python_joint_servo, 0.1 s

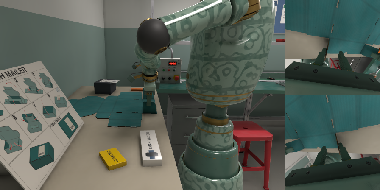R joints 56 65 -86 121 89 -64 71, 332 -216 68, 0 36 -93, 2 -93 -36, 40. L joints 76 28 -109 115 75 -61 114, 327 18 68, 1 -36 -93, 3 -93 36, 40. Torso joints 384. Base. Camera 334 938 361, 2 -96 -28, -100 -3 1
right.servo_j([0.977, 1.128, -1.502, 2.104, 1.550, -1.118, 1.233])
right.gripper.move(0.040)
left.servo_j([1.320, 0.492, -1.906, 2.013, 1.308, -1.072, 1.996])
left.gripper.move(0.040)
torso.move(0.384)
base.move(0.000, 0.000, 0.000)

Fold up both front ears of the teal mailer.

right.servo_j([0.988, 1.083, -1.519, 2.109, 1.541, -1.069, 1.253])
left.servo_j([1.291, 0.441, -1.875, 1.975, 1.281, -1.032, 1.996])
left.gripper.move(0.041)
